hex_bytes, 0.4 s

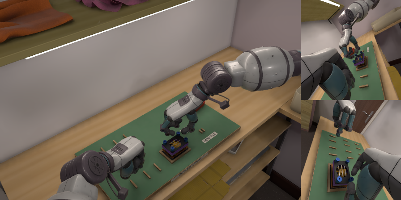R 75 730 702, -5 100 -1, -98 -5 -17, 10, tips 24 37 133, 26 80 135, 9 54 93. L -62 702 543, 17 94 30, -48 34 -81, 0, tips 31 -56 101, 26 -61 153, 8 -55 94. Base. Camera 799, -2 63 78, 100 3 0

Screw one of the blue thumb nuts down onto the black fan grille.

7BE6A36A45D28CA57DE9580080080080080080080080080083779880F86382A84CFFF7FD8087F27FF80180D800800800800800800
